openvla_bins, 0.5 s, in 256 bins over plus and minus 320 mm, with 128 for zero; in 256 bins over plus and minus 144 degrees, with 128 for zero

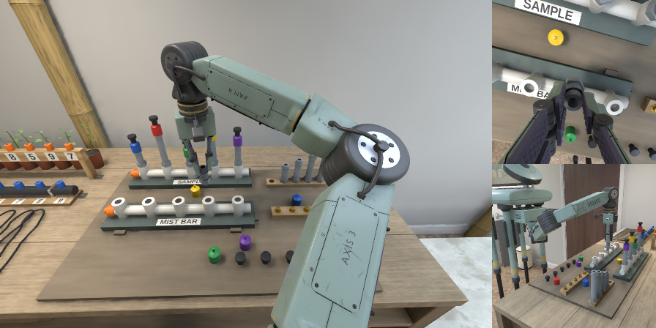R -114 2 537, 1 81 58, 96 -16 21, 18. Base. Head 0 35. Camera 489, 0 -82 -58

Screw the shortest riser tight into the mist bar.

103 139 120 128 119 122 31 128 128 128 128 128
